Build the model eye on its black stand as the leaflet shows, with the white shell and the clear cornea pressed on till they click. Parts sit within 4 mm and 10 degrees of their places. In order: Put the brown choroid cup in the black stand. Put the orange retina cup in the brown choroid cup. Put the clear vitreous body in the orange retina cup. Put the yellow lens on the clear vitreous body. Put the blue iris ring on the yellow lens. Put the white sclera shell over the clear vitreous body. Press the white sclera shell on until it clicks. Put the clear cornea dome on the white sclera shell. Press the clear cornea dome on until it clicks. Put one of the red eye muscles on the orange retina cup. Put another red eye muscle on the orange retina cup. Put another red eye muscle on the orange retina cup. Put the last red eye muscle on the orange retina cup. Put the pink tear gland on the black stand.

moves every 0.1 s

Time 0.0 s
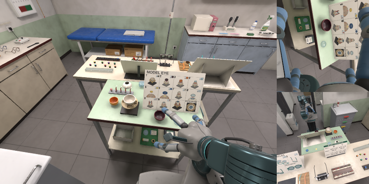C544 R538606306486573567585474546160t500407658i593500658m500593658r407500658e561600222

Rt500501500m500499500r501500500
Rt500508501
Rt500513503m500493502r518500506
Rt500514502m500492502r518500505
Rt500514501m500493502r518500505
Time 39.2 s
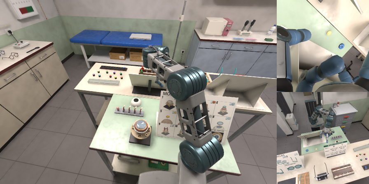C544 R551625398536592517592468476068t500456658i626500636m500543658r524500599e541564326

R546533489492509496500
R541539491493507497500
R537543493495506498500
R530548498496504499500
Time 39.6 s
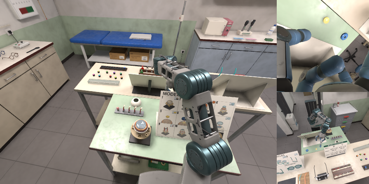C544 R571643393543590501586460468068t500456658i626500636m500543658r524500599e549568330

R524550503497503500500
R518551509498502500500
R514549511499501500500
R509539511
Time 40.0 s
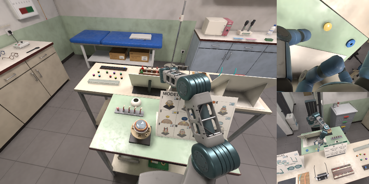C544 R579661395543590495584458467068t500456658i626500636m500543658r524500599e554578338

R505527509501500500500
R502514506
hold
hold
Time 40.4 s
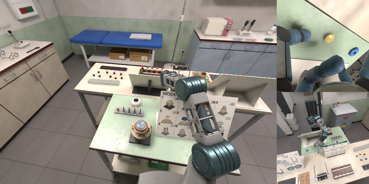C544 R581672398544590495584457466068t500456658i626500636m500543658r524500599e555582341

hold
hold
Rt500512500m500512500
Rt500509504
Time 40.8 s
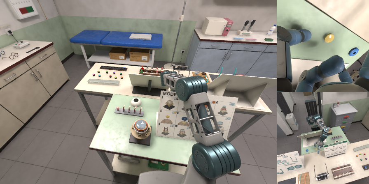C544 R581671398544590495584458466067t500459658i626500636m500546658r524500599e555582341

Rt500517499
Rt500522495
Rt500524492m500502500
Rt500521492
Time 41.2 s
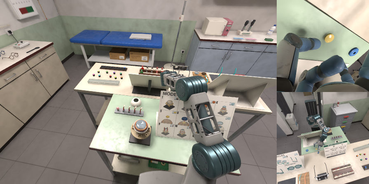C544 R581671398543590495584458466051t500485655i626500636m500555658r524500599e555582341

Rt500520491
Rt500519490
Rt500517490
Rt500511493
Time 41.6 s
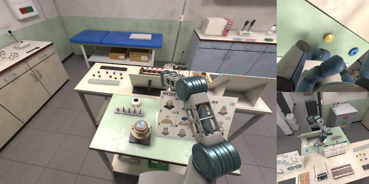C544 R581671398543590496584458466029t500507645i626500636m500555658r524500599e555582341

hold
hold
hold
Re497494502
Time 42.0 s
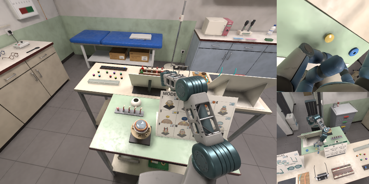C544 R581671398543590495584458466021t500515639i626500636m500555658r524500599e555582341

Re494489504
Re493489504
Re492490504
Re491491504
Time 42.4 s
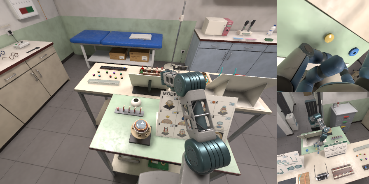C544 R581671398543590495584458466021t500515639i626500636m500555658r524500599e552578342

Re491493504
Re490494503
hold
hold
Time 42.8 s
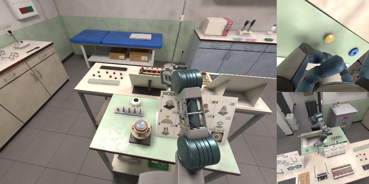C544 R581671398543590495584458466021t500515639i626500636m500555658r524500599e549575343

hold
R502509505
R504518510
R505526512
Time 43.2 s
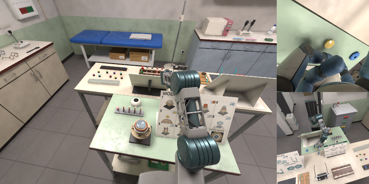C544 R582675400543590495584458466021t500515639i626500636m500555658r524500599e549578346

R504528509
R501523505
R500516502
R500508500
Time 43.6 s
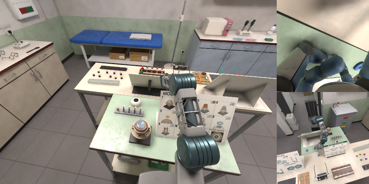C544 R583685403544590495584457466021t500515639i626500636m500555658r524500599e549585350

hold
hold
Rm500493500
hold
Rm500493500
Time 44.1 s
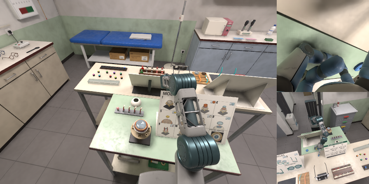C544 R583685403544590496584458466018t500515639i626500636m500553658r524500599e549585350

Rm500492499
Rt500500499
Rm500492499
hold
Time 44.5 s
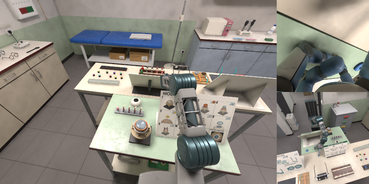C544 R583685403544590495584458466017t500515639i626500636m500551658r524500599e549585350

Rt500501499m500492499
hold
hold
R497490500499500501500
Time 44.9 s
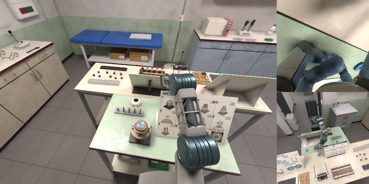C544 R583685403544590495584457466017t500515639i626500636m500551658r524500599e549585350

R492480498498498501500
R478475494497495501500
R464476490495493502500
R455478489493491502500
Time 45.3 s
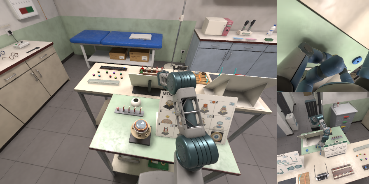C544 R574676400542591494587458474017t500515639i626500636m500550658r524500599e545579346

R452481487493491501500
R451483486493491501500
R451484485494490501500
R451485485495490500500
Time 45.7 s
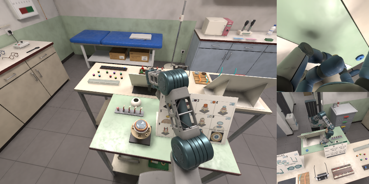C544 R554668395541591492590458490017t500515639i626500636m500550658r524500599e533574341

R451485484496490500500
R451484483498489500500
R454483480499488500500
R456483476500487500500
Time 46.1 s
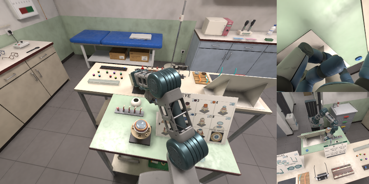C544 R536663389543590496590458504017t500515639i626500636m500550658r524500599e523569333

R458483472500486500500
R462481467501485500500
R467480462502485501500
R473480458503484501500
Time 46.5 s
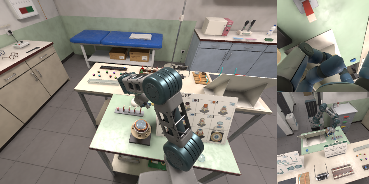C544 R517654374542590508587458525016t500515639i626500636m500550658r524500599e520560318

R478480456503483501500
R482480454503482502500
R486480453503482502500
R489481452503483502500
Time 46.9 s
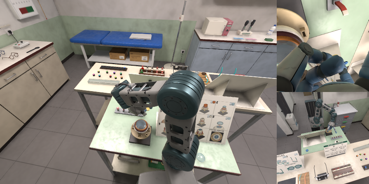C544 R509646358536590522580457542016t500515639i626500636m500550658r524500599e529552300

R491482452503483502500
R492484454502483502500
R493487458502485502500
R494495469501489502500e524502504
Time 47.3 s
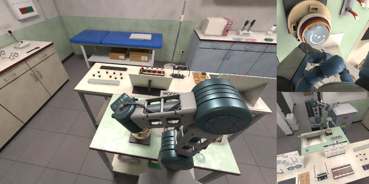C544 R504639337524590536567457561016t500515639i626500636m500550658r524500599e545551291

R495502481500493501500e512499508
R498504492499497500500
hold
R499500499
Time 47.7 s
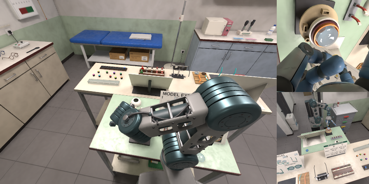C544 R503639332521590538563458565016t500515639i626500636m500550658r524500599e548551293

hold
R500501501
R496509504
R493518507
